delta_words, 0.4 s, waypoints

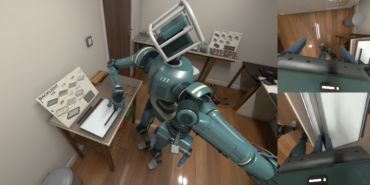R -141 806 641, -17 98 7, -91 -18 37, 11. L 132 498 191, -14 97 -20, -79 1 61, 110. Base. Camera 884, 4 69 72, 100 -5 0

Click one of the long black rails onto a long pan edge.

R right 18 down 10 near 76 tipaway 1 tipleft 2 close 11 L down 1 near 1 tipaway 0 B500500500
